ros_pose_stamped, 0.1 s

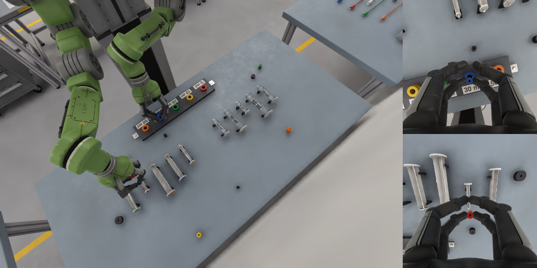R 522 -325 77, 13 0 -99, 0 -100 0, 0, tips 18 -9 143, 18 5 142, -18 12 146, -18 -12 146. L 365 -128 66, 36 -10 -93, -26 -96 0, 7, tips 18 11 146, 18 -12 147, -18 -12 147, -18 12 146. Base. Camera 752 -165 675, -33 18 -93, 62 78 -7
right_pose: {position: {x: 0.5223, y: -0.3250, z: 0.0771}, orientation: {x: -0.998, y: 0.000, z: -0.064, w: 0.002}}
right_gripper: {position: 0.0000}
right_thumb: {thumb_x: 0.0184, thumb_y: -0.0088, thumb_z: 0.1434}
right_index: {index_x: 0.0184, index_y: 0.0053, index_z: 0.1423}
right_middle: {middle_x: -0.0184, middle_y: 0.0121, middle_z: 0.1457}
right_ring: {ring_x: -0.0184, ring_y: -0.0119, ring_z: 0.1458}
left_pose: {position: {x: 0.3648, y: -0.1280, z: 0.0662}, orientation: {x: 0.973, y: -0.130, z: 0.189, w: 0.025}}
left_gripper: {position: 0.0073}
left_thumb: {thumb_x: 0.0184, thumb_y: 0.0114, thumb_z: 0.1464}
left_index: {index_x: 0.0184, index_y: -0.0119, index_z: 0.1468}
left_middle: {middle_x: -0.0184, middle_y: -0.0124, middle_z: 0.1468}
left_ring: {ring_x: -0.0184, ring_y: 0.0118, ring_z: 0.1465}
base: {forward: 0.0000, left: 0.0000, turn_left: 0.000}

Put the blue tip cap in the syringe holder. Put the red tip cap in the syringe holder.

right_thumb: {thumb_x: 0.0184, thumb_y: 0.0092, thumb_z: 0.1334}
right_index: {index_x: 0.0184, index_y: -0.0197, index_z: 0.1263}
right_middle: {middle_x: -0.0184, middle_y: -0.0219, middle_z: 0.1247}
right_ring: {ring_x: -0.0184, ring_y: 0.0221, ring_z: 0.1248}
left_pose: {position: {x: 0.3648, y: -0.1281, z: 0.0662}, orientation: {x: 0.973, y: -0.130, z: 0.189, w: 0.025}}
left_gripper: {position: 0.0070}
left_thumb: {thumb_x: 0.0184, thumb_y: 0.0120, thumb_z: 0.1463}
left_index: {index_x: 0.0184, index_y: -0.0116, index_z: 0.1463}
left_middle: {middle_x: -0.0184, middle_y: -0.0012, middle_z: 0.1427}
left_ring: {ring_x: -0.0184, ring_y: 0.0001, ring_z: 0.1418}
